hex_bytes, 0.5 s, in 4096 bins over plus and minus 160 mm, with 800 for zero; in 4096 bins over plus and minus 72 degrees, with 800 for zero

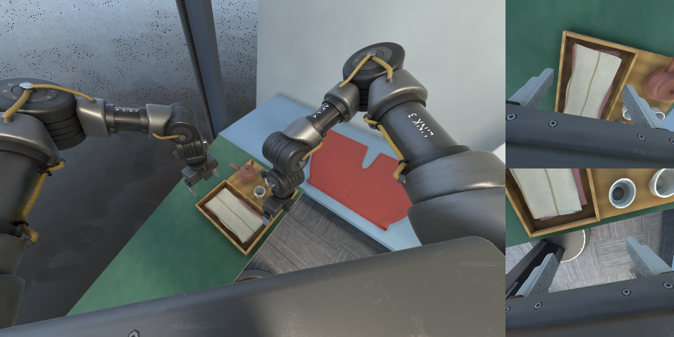R 82 561 243, 0 100 0, 66 0 75, 100. L -181 558 356, 0 100 0, 65 -1 76, 100. Base. Camera 732, 0 79 61, 100 0 0

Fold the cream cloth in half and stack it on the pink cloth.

8038038038008008001818007F5816800800800182800800800
